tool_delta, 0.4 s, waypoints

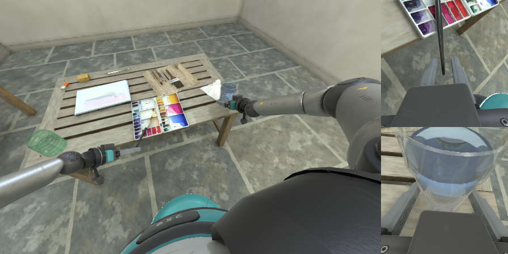R 195 525 545, -26 55 79, 95 0 31, 80. L -247 550 258, 52 68 51, 85 -49 -21, 22. Camera 568, 0 82 57, 100 0 0

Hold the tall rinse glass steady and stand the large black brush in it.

R500500500500500500476 L501500499500500500478
